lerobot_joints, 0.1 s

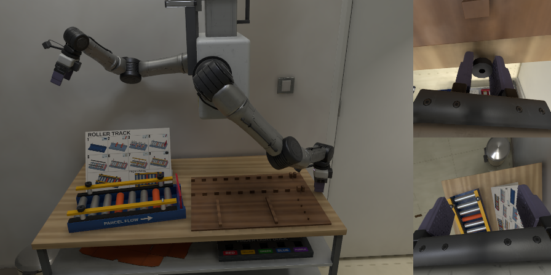R joints 77 18 -52 90 48 -107 52, 635 -90 540, 50 0 -87, 0 -100 0, 94. L joints -40 -3 -118 50 -34 -76 117, -436 -23 27, 0 0 -100, -28 -96 0, 27. Torso joints 521. Base. Camera 95 1270 810, -2 -93 -37, -100 4 -3
{"right_j1.pos": 77.3, "right_j2.pos": 17.7, "right_j3.pos": -51.8, "right_j4.pos": 90.0, "right_j5.pos": 47.6, "right_j6.pos": -107.0, "right_j7.pos": 51.8, "right_grip.pos": 100, "left_j1.pos": -39.9, "left_j2.pos": -2.5, "left_j3.pos": -118.0, "left_j4.pos": 50.1, "left_j5.pos": -34.5, "left_j6.pos": -76.3, "left_j7.pos": 117.5, "left_grip.pos": 28, "t1.pos": 520.6, "forward.pos": 0.0, "left.pos": 0.0, "turn_left.pos": 0.0}

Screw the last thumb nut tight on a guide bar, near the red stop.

{"right_j1.pos": 77.3, "right_j2.pos": 17.6, "right_j3.pos": -51.8, "right_j4.pos": 89.9, "right_j5.pos": 47.6, "right_j6.pos": -107.0, "right_j7.pos": 51.8, "right_grip.pos": 100, "left_j1.pos": -40.0, "left_j2.pos": 0.3, "left_j3.pos": -118.6, "left_j4.pos": 59.3, "left_j5.pos": -34.9, "left_j6.pos": -82.5, "left_j7.pos": 120.4, "left_grip.pos": 25, "t1.pos": 520.3, "forward.pos": -0.1, "left.pos": 0.0, "turn_left.pos": 0.0}
